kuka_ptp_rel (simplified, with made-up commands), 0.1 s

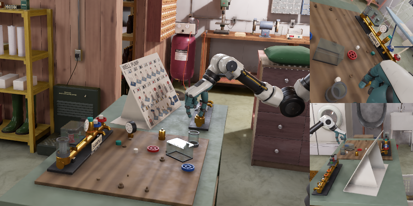R joints 23 21 101 29 -86 -8, 533 -313 1014, 0 0 -100, 97 25 0, 17, tips 14 25 124, 15 70 125, 6 43 74, -10 40 66, -22 39 60. Torso joints 446. Base. Camera 852 1140 1482, -10 -95 -28, -99 9 4

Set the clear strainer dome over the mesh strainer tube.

PTP_REL {A1 0.00, A2 -0.85, A3 -1.35, A4 0.08, A5 0.82, A6 -2.14}
GRIP(17.3)
